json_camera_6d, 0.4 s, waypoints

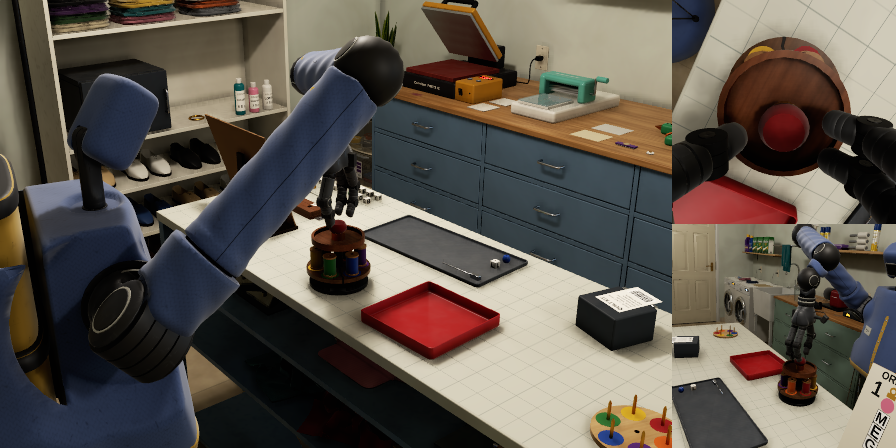R 3 -26 1933, 2 93 38, 44 -35 83, 53, tips 0 -39 176, 15 37 178, -15 37 178. Camera 899, -2 -92 -38
{"arm": {"position": [0.003, -0.026, 1.933], "rotation": [-0.899, -0.147, 0.413, 0.438, -0.350, 0.828], "gripper": 0.053, "thumb": [0.000, -0.039, 0.176], "index": [0.015, 0.037, 0.178], "middle": [-0.015, 0.037, 0.178]}}

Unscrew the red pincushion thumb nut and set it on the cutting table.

{"arm": {"position": [0.003, -0.002, 1.943], "rotation": [-0.899, -0.149, 0.412, 0.437, -0.348, 0.829], "gripper": 0.054, "thumb": [0.000, -0.039, 0.176], "index": [0.015, 0.037, 0.178], "middle": [-0.015, 0.037, 0.178]}}
